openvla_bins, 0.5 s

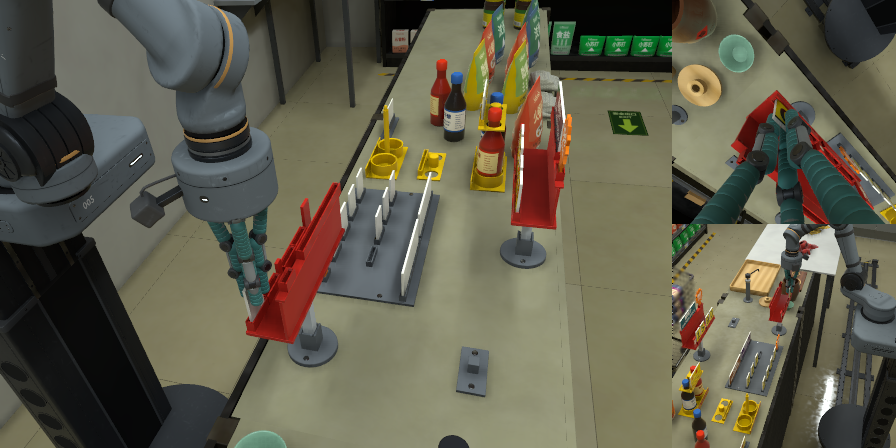R -100 80 648, 8 79 60, -96 -11 27, 8. Base. Camera 649, -9 -80 -60

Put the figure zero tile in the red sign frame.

128 128 128 128 128 128 65 128 128 128
